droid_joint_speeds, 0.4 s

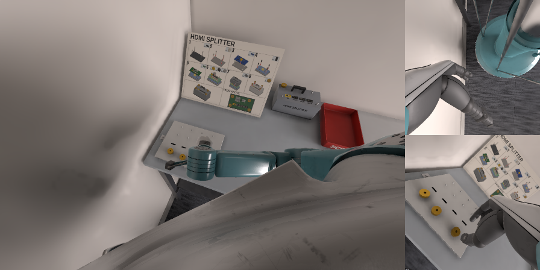R joints 19 25 -62 123 -12 -112 92, 327 -141 929, 0 0 -100, 82 -58 0, 21, tips 15 22 124, 16 72 125, 7 43 74. L joints -34 12 -9 79 10 -49 6, -22 256 644, -71 0 -70, -70 3 71, 96, tips 15 12 123, 21 -106 124, 4 -106 125. Torso joints 437. Base. Head -26 57. Camera 94 -30 1480, 49 -23 -84, -43 -90 0

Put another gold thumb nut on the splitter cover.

[-0.04, -0.02, -0.08, -0.25, -0.05, 0.22, 0.12, 0.78, 0.000, 0.000, 0.000, 0.000, 0.000, 0.000, 0.000, 0.000, 0.000, 0.00, 0.00, 0.00, -0.01, 0.00, 0.00, 0.00, 0.00, 0.000, 0.000, 0.000, 0.000, 0.000, 0.000, 0.000, 0.000, 0.000, 0.001, 0.000, 0.000, 0.000, 0.00, 0.00]
